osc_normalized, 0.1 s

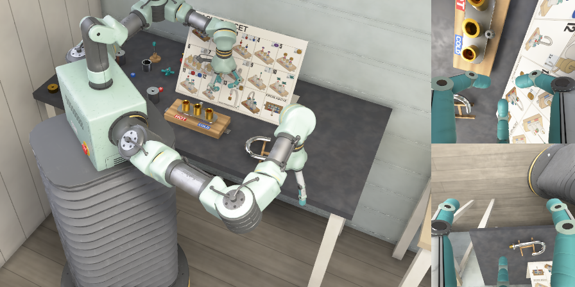R 375 -456 1107, 0 0 -100, 0 100 0, 142, tips 0 -82 147, 71 41 147, -71 41 147. L 531 131 981, 0 0 -100, 17 99 0, 42, tips 0 29 133, 25 -14 133, -25 -14 132. Base. Camera -318 -1150 2205, 39 59 -71, 86 -52 3

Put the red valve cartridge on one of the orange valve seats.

[0.002, 0.001, 0.000, 0.000, 0.000, 0.000, -1.00, 0.000, 0.000, 0.000, 0.000, 0.000, 0.000, 0.000, 0.000, 0.000, -0.062, 0.088, -0.004, 0.003, 0.000, 0.027, 0.41, 0.000, 0.000, 0.000, 0.000, 0.000, 0.000, 0.000, 0.000, 0.000, 0.000, 0.000, 0.000]
